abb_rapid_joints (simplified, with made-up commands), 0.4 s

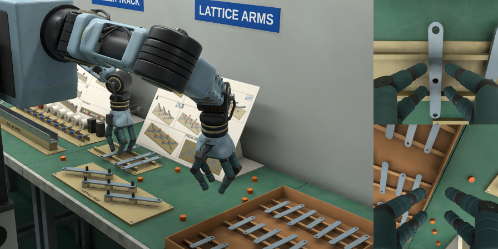R joints 67 99 -97 130 71 -57 -77, 326 -366 131, 13 6 -99, -38 93 1, 24, tips 18 -20 131, 19 20 131, -19 20 131, -19 -20 131. L joints 77 40 -114 95 -105 59 -29, 434 179 31, -1 0 -100, -1 -100 0, 22, tips 19 19 131, 19 -19 131, -19 -19 131, -19 20 131. Torso joints 792. Base. Camera -491 -1167 662, 63 70 -32, 74 -67 1
T_ROB_R: MoveAbsJ [67.1,99.2,-96.8,130.2,71.1,-57.2,-76.8], v10, fine, tool0;
T_ROB_R: g_MoveTo 24.1;
T_ROB_R: Set_thumb [18.4,-20.2,131.0];
T_ROB_R: Set_index [18.6,20.1,131.0];
T_ROB_R: Set_middle [-18.6,20.0,130.8];
T_ROB_R: Set_ring [-18.6,-19.9,130.7];
T_ROB_L: MoveAbsJ [76.6,39.8,-114.5,95.0,-104.8,58.8,-29.0], v10, fine, tool0;
T_ROB_L: g_MoveTo 22.2;
T_ROB_L: Set_thumb [18.7,19.3,131.4];
T_ROB_L: Set_index [18.6,-19.1,131.0];
T_ROB_L: Set_middle [-18.6,-19.4,131.2];
T_ROB_L: Set_ring [-18.6,19.6,131.0];
Set_torso [791.9];
Set_base [0.0,0.0,0.0];

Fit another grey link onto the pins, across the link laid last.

T_ROB_R: g_MoveTo 24.4;
T_ROB_R: Set_thumb [18.6,-20.5,130.7];
T_ROB_R: Set_index [18.6,20.2,131.0];
T_ROB_R: Set_middle [-18.6,20.1,130.7];
T_ROB_L: MoveAbsJ [76.3,39.7,-114.5,94.6,-105.1,58.4,-28.9], v10, fine, tool0;
T_ROB_L: g_MoveTo 12.4;
T_ROB_L: Set_thumb [18.7,13.3,131.4];
T_ROB_L: Set_index [18.6,-14.1,131.0];
T_ROB_L: Set_middle [-18.6,-14.4,131.2];
T_ROB_L: Set_ring [-18.6,14.6,131.0];
Set_base [-0.1,0.0,0.0];
